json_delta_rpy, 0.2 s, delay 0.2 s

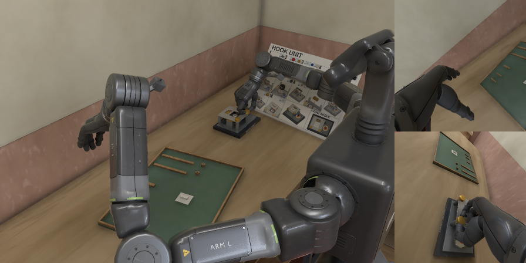R 554 -398 64, 0 0 -100, 21 98 1, 7, tips 17 31 107, 18 63 107, 7 44 65, -10 41 58, -22 41 53. L 480 332 326, 0 0 -100, -100 0 0, 96, tips 15 12 123, 21 -106 124, 4 -106 125, -13 -107 122, -28 -104 102. Base. Camera -126 750 845, 53 -65 -55, -78 -63 -1

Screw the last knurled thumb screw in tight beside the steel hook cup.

{"right": {"position": {"x": 0.0, "y": -0.8, "z": -0.2}, "rotation": {"roll": -0.2, "pitch": 0.1, "yaw": -16.0}, "grip": 0.00, "ring": {"ring_x": -0.5, "ring_y": 0.8, "ring_z": -0.9}}, "left": {"position": {"x": 0.3, "y": 0.4, "z": -0.2}}}
